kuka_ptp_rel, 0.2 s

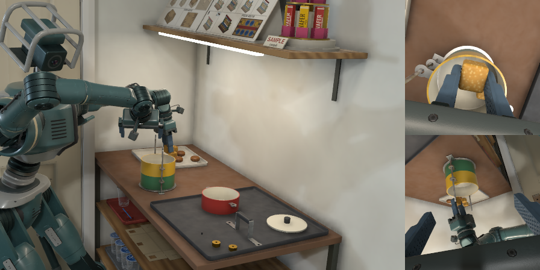R joints -51 146 60 101 -17 55 111, 399 -10 290, -22 68 -70, -95 -30 0, 110. L joints 81 70 -73 123 -99 100 93, 398 316 154, 14 14 -98, 67 -74 -1, 32. Torso joints 367. Base. Camera 941 -1549 725, -21 94 -26, 97 23 5

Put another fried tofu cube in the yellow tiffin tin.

R: PTP_REL {A1 0.05, A2 -0.17, A3 0.01, A4 0.02, A5 0.02, A6 0.12, A7 -0.05}
L: PTP_REL {A1 -3.68, A2 -0.23, A3 -2.22, A4 1.03, A5 -4.03, A6 -3.68, A7 1.68}
L: GRIP(31.1)
